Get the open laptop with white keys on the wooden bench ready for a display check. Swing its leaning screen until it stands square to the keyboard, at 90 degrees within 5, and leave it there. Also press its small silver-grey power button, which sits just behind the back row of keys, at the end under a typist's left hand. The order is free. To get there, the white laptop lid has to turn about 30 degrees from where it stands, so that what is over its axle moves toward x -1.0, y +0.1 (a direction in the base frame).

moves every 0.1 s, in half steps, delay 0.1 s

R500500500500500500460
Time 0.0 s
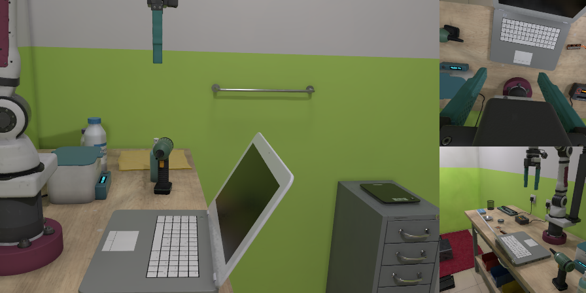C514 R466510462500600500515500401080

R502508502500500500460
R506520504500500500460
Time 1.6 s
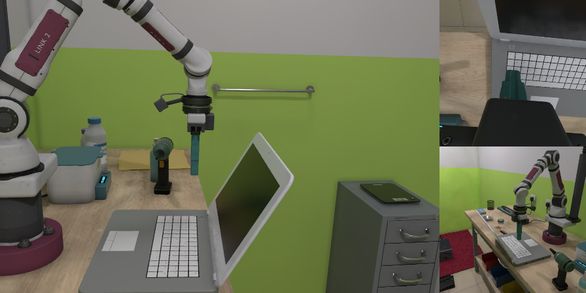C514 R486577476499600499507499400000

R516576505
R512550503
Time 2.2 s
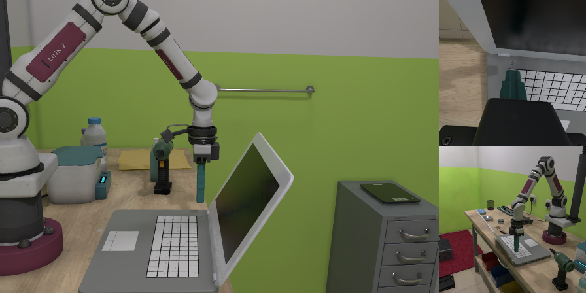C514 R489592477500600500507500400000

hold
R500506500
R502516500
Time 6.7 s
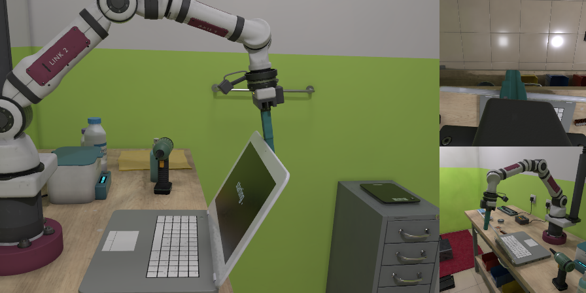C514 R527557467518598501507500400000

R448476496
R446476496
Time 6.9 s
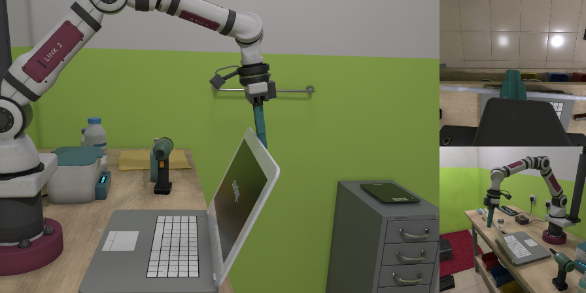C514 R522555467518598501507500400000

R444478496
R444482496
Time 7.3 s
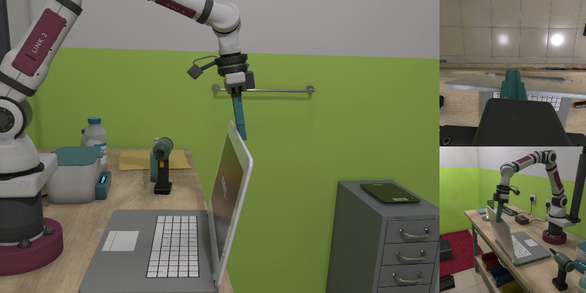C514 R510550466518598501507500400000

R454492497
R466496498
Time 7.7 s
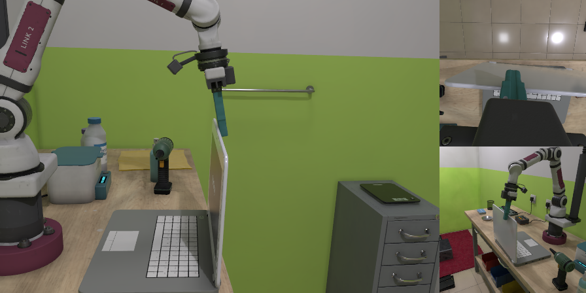C514 R501548465518598501507500400000

hold
R500500500
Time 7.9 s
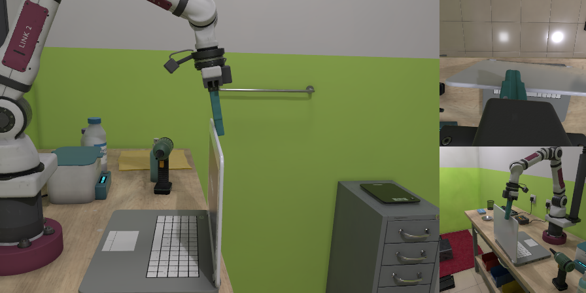C514 R499548465518598501507500400000

hold
hold
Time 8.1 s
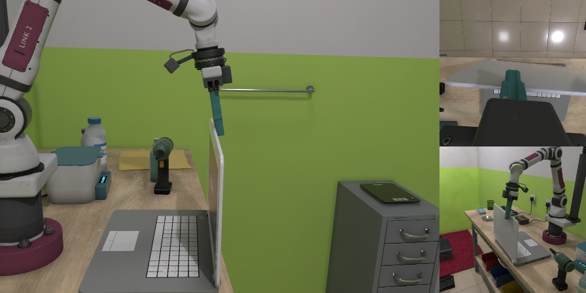C514 R499548465518598501507500400000

R510496501
R520488501
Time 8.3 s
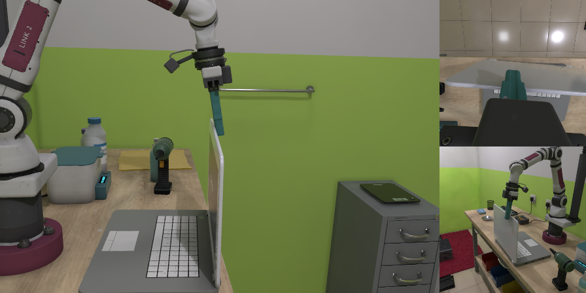C514 R500548465517598501507500400000

R524472502
R522454502500500500540
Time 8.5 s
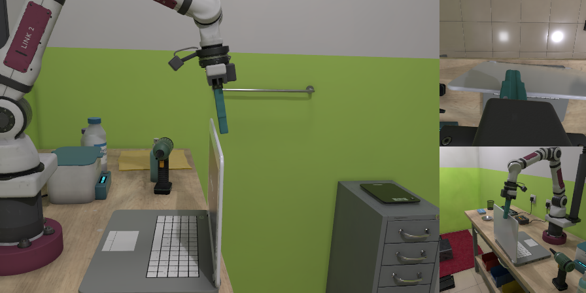C514 R502546465517599501507500400000

R510434501500500500540
R494418500500500500540
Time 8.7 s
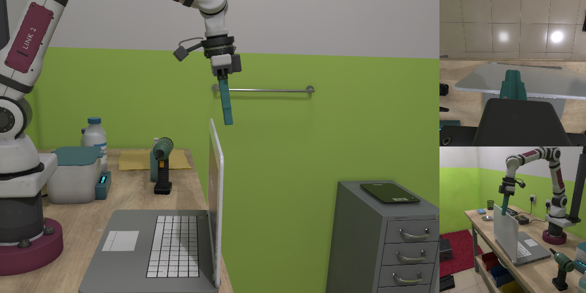C514 R504540465517599501507500400000

R482414499500500500540
R476422498500500500540
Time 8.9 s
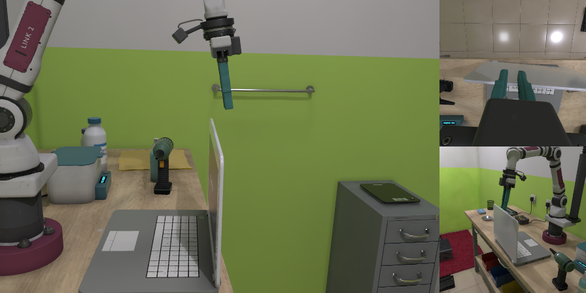C514 R503531465517599501507500400022

R480442499500500500540
R488466501500500500536
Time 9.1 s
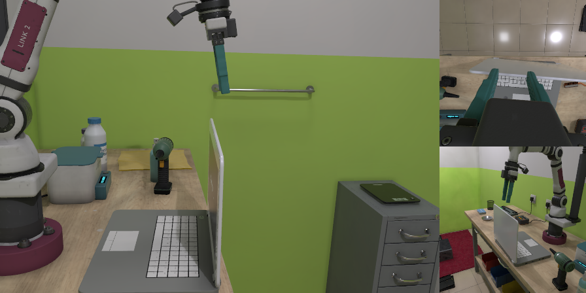C514 R500523465518598501507500400051

R494484502
hold
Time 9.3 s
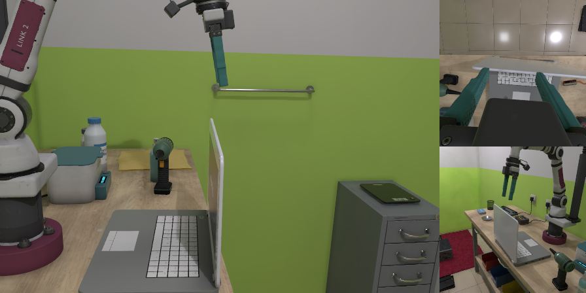C514 R499520465518598501507500400079

hold
hold
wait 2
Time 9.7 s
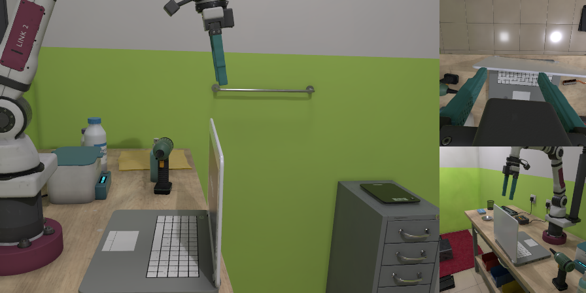C514 R499520465517598501507500400080

hold
hold
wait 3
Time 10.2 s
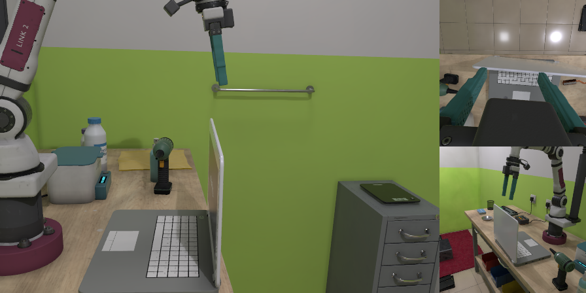C514 R499520465517598501507500400080

hold
hold
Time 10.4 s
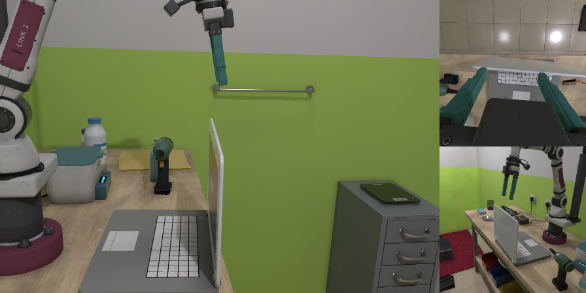C514 R499520465517598501507500400080

hold
hold
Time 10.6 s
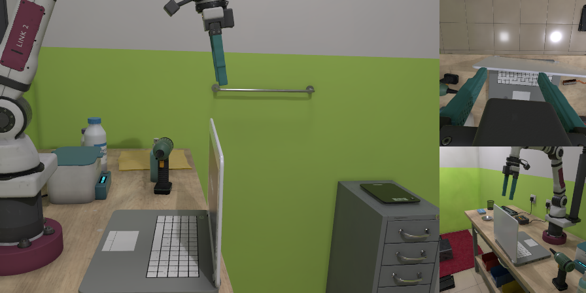C514 R499520465517598501507500400080

hold
hold
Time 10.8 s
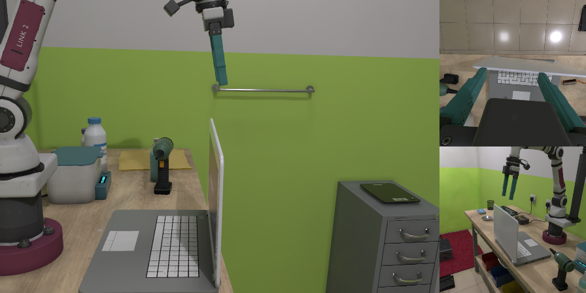C514 R499520465517598501507500400080

done
